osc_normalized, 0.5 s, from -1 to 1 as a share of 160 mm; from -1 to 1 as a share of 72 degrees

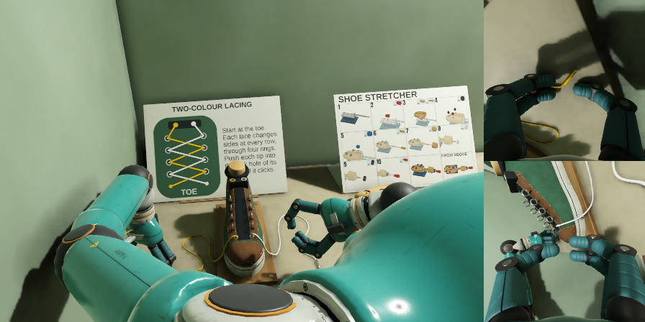R 424 -82 112, 69 52 -50, -45 -24 -86, 13, tips 0 -15 130, 12 14 130, -12 14 130. L 610 185 -1, 0 0 -100, 86 51 0, 23, tips 0 21 129, 12 -20 130, -12 -20 130. Base. Camera -125 320 613, 79 -42 -44, -49 -87 -5

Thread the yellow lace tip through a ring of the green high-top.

[0.000, 0.000, 0.000, 0.000, 0.000, 0.000, 0.80, 0.000, 0.000, 0.000, 0.000, 0.000, 0.000, 0.000, 0.000, 0.000, 0.000, 0.000, 0.000, 0.000, 0.000, 0.000, 0.82, 0.000, -0.020, -0.002, 0.000, 0.035, 0.004, 0.000, 0.038, 0.004, 0.000, 0.000, 0.000]
